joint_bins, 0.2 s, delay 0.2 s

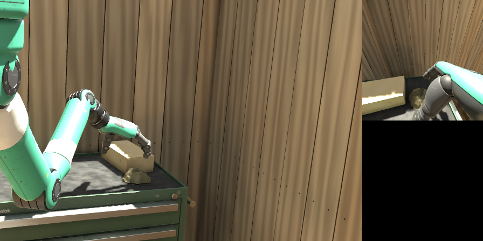R joints -14 36 86 -35 -85 83, 852 80 116, 49 16 -85, 39 -92 5, 119, tips 21 -14 152, 30 130 154, 6 130 155. Camera -607 -631 582, 92 33 -21, 35 -93 8

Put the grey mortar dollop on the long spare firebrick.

130 131 116 126 136 129 255 128 128 128 128 128 128 128 128 128
